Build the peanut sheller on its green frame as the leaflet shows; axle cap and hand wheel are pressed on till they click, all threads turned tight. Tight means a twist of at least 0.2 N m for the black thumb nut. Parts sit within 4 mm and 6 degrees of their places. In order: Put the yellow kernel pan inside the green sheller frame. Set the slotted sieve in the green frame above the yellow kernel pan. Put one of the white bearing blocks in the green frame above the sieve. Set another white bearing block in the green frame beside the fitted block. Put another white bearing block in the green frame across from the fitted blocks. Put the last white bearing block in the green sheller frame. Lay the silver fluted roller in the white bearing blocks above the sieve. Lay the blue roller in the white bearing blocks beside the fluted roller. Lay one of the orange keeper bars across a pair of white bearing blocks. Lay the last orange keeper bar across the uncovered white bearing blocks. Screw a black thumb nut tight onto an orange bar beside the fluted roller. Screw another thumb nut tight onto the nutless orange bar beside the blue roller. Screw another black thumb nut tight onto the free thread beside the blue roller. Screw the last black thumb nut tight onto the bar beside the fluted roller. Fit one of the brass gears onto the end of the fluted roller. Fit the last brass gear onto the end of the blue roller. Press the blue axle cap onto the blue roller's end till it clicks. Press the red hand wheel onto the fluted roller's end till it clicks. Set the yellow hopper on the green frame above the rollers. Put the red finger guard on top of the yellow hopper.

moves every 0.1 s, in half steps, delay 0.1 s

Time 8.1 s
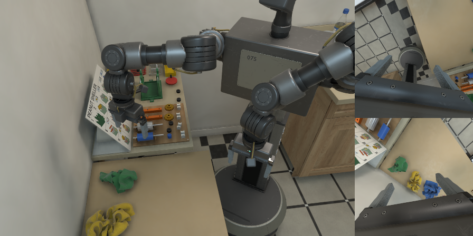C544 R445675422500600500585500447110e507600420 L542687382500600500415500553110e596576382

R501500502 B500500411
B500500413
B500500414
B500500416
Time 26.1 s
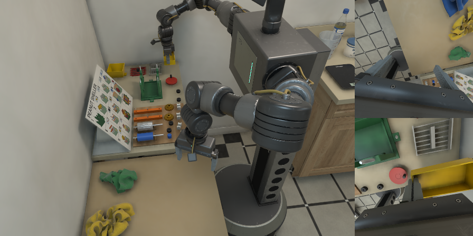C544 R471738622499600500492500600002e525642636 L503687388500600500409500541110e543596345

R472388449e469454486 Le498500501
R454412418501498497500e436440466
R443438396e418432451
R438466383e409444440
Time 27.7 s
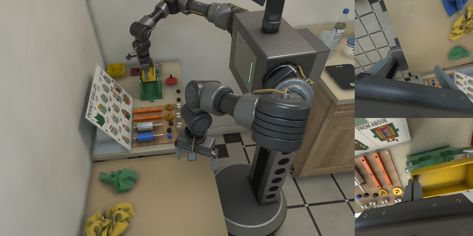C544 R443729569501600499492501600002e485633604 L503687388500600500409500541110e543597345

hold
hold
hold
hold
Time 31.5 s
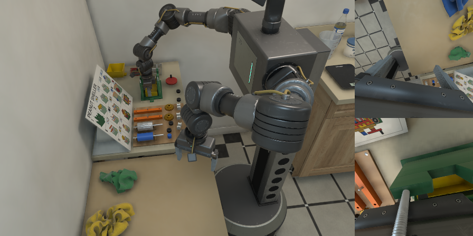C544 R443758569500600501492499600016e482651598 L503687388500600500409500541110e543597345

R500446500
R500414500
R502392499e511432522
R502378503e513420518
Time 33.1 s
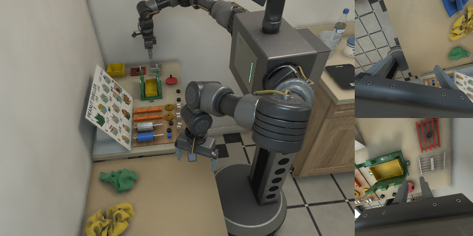C544 R446722619501600500495500600030e502633622 L503687388500600500409500541110e543597345

R502596571
R505588555
R502576543
R500560528501502502500e487556482
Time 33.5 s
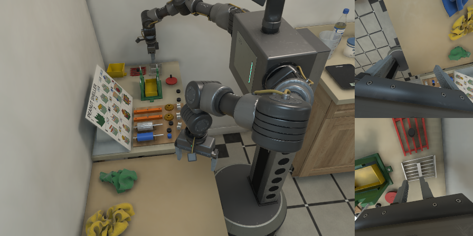C544 R447743637500600500496500600030e499645620 L503687388500600500409500541110e543597345

R500546516
R501526506
hold
R500500500
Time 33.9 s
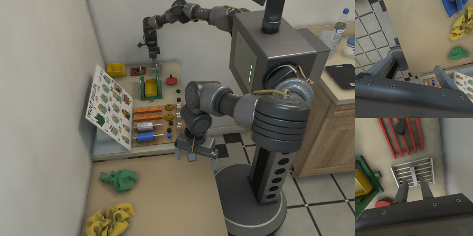C544 R447753641500600500497500600030e497653616 L503687388500600500409500541110e543596345

hold
hold
R500522500
R498542501
R498550501
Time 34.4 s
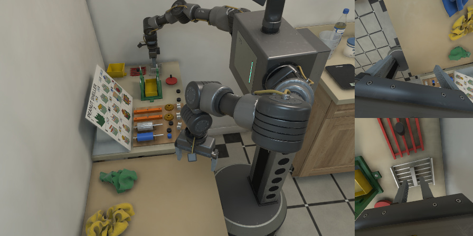C544 R447754641500600500497500600030e497654616 L503687388500600500409500541110e543596345

R498542501
R500526500
hold
hold
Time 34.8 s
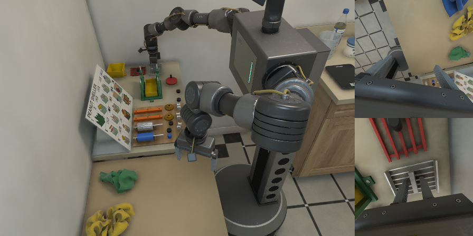C544 R447762641500600500497500600030e495662612 L503687388500600500409500541110e543596345

hold
hold
R500500500500500500470
hold
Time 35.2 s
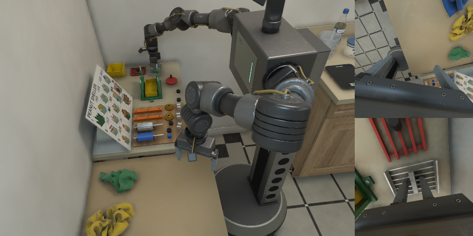C544 R447762641500600500497500600030e495662612 L503687388500600500409500541110e543596345

hold
hold
hold
hold
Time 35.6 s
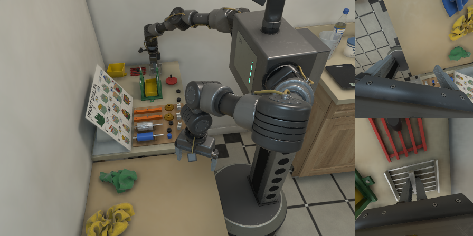C544 R447762641500600500497500600011e495662612 L503687388500600500409500541110e543596345

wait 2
R500472500
R500442500
R500406500
R502384496
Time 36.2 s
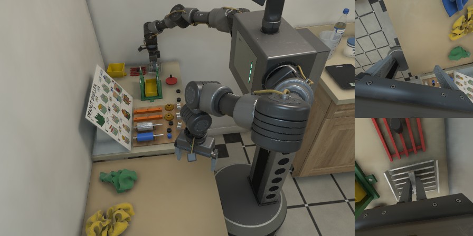C544 R447759641500600500497500600011e496657615 L503687388500600500409500541110e543596345

R500368493499500498500
R499368482
R497382453499498498500
R497404420
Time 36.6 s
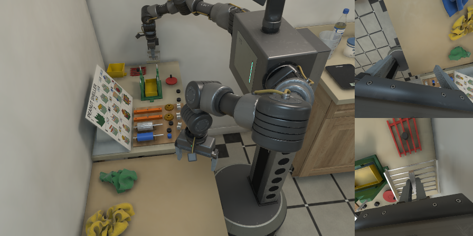C544 R447733640500600500497500600011e501641621 L503687388500600500409500541110e542596345

R494434392499496498500
R490458373500496500500e492468491
R491482363500496500500e479474480
R493496362499496498500e469482472
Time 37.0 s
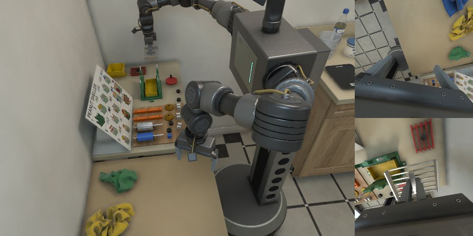C544 R445718621500600501495499600011e504633623 L503687388500600500409500541110e542596345

R492506365499496498500e460492463
R492516377
R494536404497498499500
R499554443497498499500
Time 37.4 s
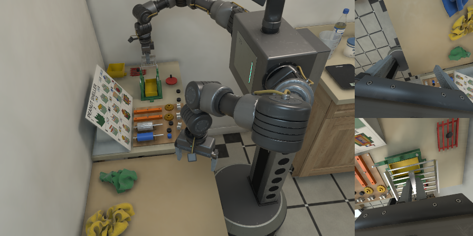C544 R444719594500600501492499600011e496630616 L503687388500600500409500541110e543596345

R498558473
R500548493
R501528502
R501510502
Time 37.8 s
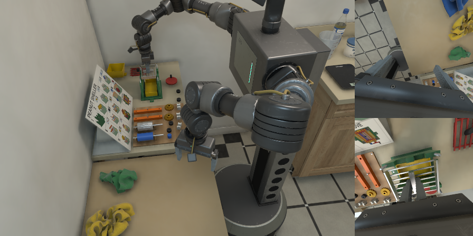C544 R443729586501600500492500600011e492636612 L503687388500600500409500541110e543596345

hold
hold
R500516500501500502500
R500534500
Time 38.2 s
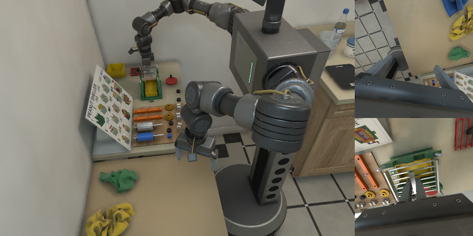C544 R443731587500600500492500600011e492636612 L503687388500600500409500541110e543596345

R500552500
R500556500
R500552500
R500542500
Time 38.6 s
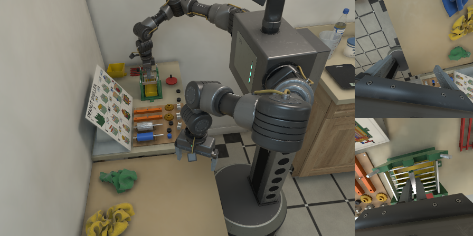C544 R443740587500600500492500600011e491641611 L503687388500600500409500541110e543596345

R500532500
R502524499
R502514499
hold
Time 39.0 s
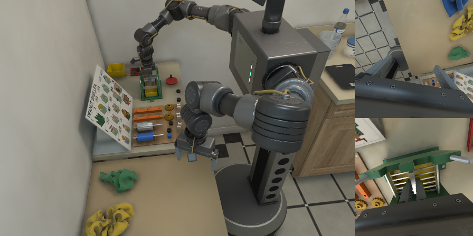C544 R443747587500600500491500600011e490645610 L503687388500600500409500541110e543596345

hold
R500502500500500500513
hold
hold
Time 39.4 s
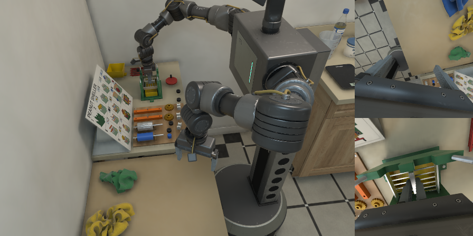C544 R443747586500600500491500600011e490646610 L503687388500600500409500541110e543596345

hold
hold
hold
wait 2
R500474500500500500503
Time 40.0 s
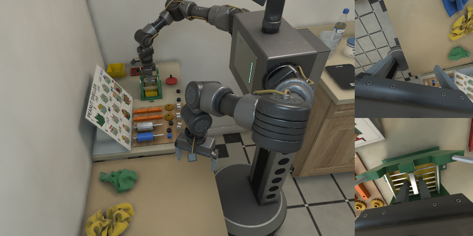C544 R443748586500600500491500600024e490646610 L503687388500600500409500541110e543596345

R500444500e506464510
R500408500e512442516
R502390499500502500500
R506392494500516500503
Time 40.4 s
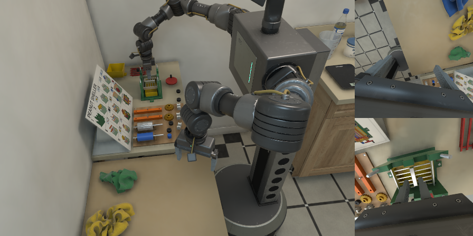C544 R443735586499600500491500600024e491640612 L503687388500600500409500541110e543597345

R514412485500534500503
R535446461499560498500e511466507
R557474439499578498500e505478501
R578492419501580497500e499478494
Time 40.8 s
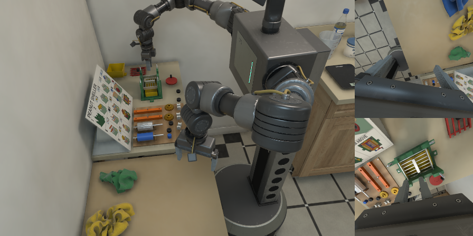C544 R448720581499600500521500598027e495631614 L503687388500600500409500541110e543596345

R588496408500574500500e493482488
R591498402500572500500
R592500401499576498500
R590504405499582498500
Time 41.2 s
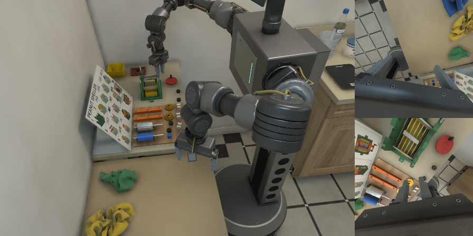C544 R465719563499600501567500574027e493627612 L503687388500600500409500541110e543597345

R588512406499588498500
R579528414499588498500e447512434
R567548428499580498500e449530433
R546578452497552499500e461554446
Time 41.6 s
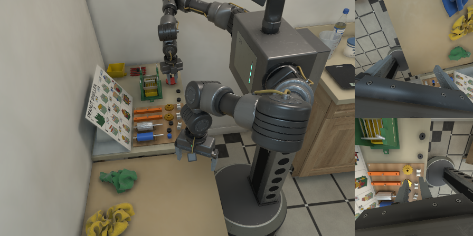C544 R481722546500600501597500524027e485629602 L503687388500600500409500541110e543597345

R528604472
R510606489
R503594498
R500572500e505568501
